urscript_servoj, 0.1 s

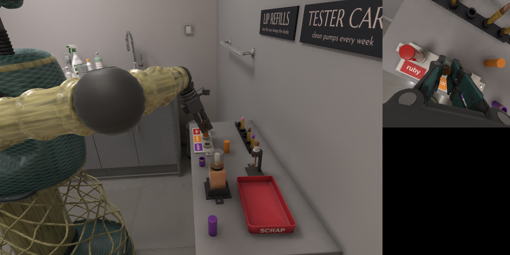R joints 104 20 79 111 -102 -74 -104, 692 135 64, 37 11 -92, 30 -95 1, 14. Torso joints 549. Camera 734 -711 473, -11 89 -44, 99 9 -5
servoj([1.8214, 0.3448, 1.3825, 1.9298, -1.7813, -1.2870, -1.8143])
rq_move(222)
set_torso([0.549])

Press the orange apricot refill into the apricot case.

servoj([1.8182, 0.3434, 1.3765, 1.9301, -1.7833, -1.2831, -1.8120])
rq_move(255)
